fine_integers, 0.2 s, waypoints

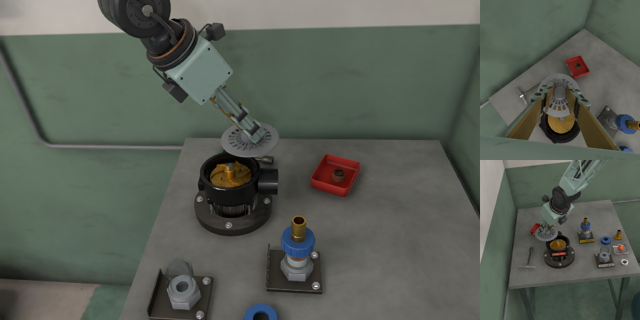R 867 643 983, 43 33 -84, 61 -79 0, 34. Camera 941 -37 1426, -11 78 -61, 99 9 -6
86696,64257,98338,-27047,-9168,-7891,3415

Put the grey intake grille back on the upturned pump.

84048,60538,97911,-27279,-9045,-7563,2523
